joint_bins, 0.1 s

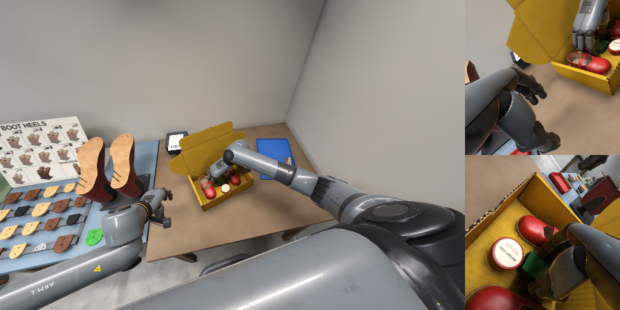R joints 25 33 -43 90 70 -61 -66, 515 -73 25, 13 2 -99, -13 99 0, 34, tips 17 19 124, 26 70 125, 6 69 125, -14 68 122. L joints 23 77 -73 141 1 -59 82, 391 155 138, 0 1 -100, -98 21 0, 62, tips 17 -8 123, 27 -86 124, 6 -86 125, -16 -87 121. Torso joints 745. Base. Head -17 52. Camera 122 -22 713, 59 -18 -78, -30 -95 0

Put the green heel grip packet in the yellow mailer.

128 131 129 134 128 125 132 96 128 127 128 128 130 128 128 130 128 128 130 128 128 128 128 128 128 128 128 164 128 128 128 128 128 128 128 128 128 128 128 128 128 128 128 128 128 128
